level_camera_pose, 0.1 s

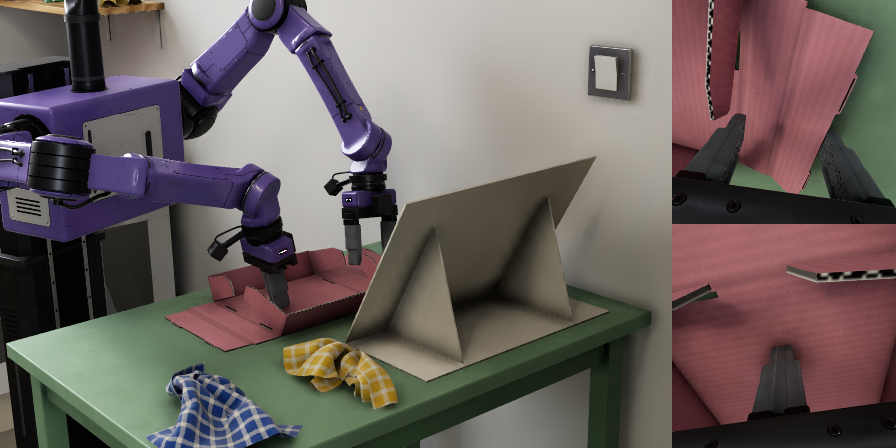R -117 668 1793, 16 98 12, -61 0 79, 0. L 48 636 1923, 3 97 -24, 78 13 61, 72. Base. Camera 685, -1 28 96, 100 3 0
R471667698516598512439500579000 L512659731503597476578513561072 B500500500

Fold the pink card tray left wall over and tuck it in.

R471670698516598513439500579000 L512659730501597475578514561070
